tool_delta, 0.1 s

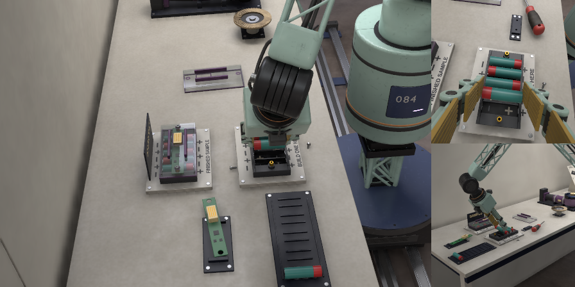R 67 845 933, -2 83 56, 100 0 3, 69. Camera 933, -4 68 73, 100 6 0

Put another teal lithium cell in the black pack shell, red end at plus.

R498501510500500500490
